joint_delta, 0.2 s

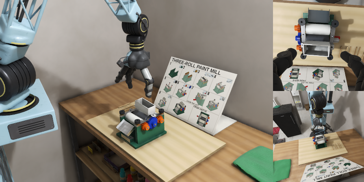R joints 44 26 52 127 -31 40 -72, 552 7 252, 0 1 -100, -20 98 1, 102, tips 0 -63 176, 30 123 159, 0 63 178, -30 126 156. Torso joints 577. Base. Camera 84 -971 720, 39 83 -41, 89 -45 -6

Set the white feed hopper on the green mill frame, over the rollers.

R508495508499510508491499t500500500i500502498m500499500r500499500 B500500500
